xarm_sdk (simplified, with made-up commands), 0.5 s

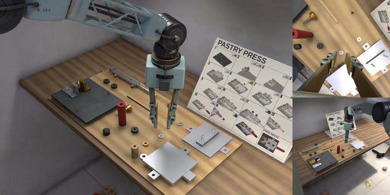R 1040 -280 86, -1 1 -100, 66 -75 -1, 33. Base. Camera 382 -864 844, 56 57 -60, 71 -70 0
arm.set_servo_cartesian([1040.3, -280.1, 85.7, -179.2, 0.2, 41.2])
arm.set_gripper_position(159)
base.move(0.0, 0.0, 0.0)

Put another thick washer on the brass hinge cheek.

arm.set_servo_cartesian([1040.9, -279.2, 59.9, -180.3, 0.2, 41.3])
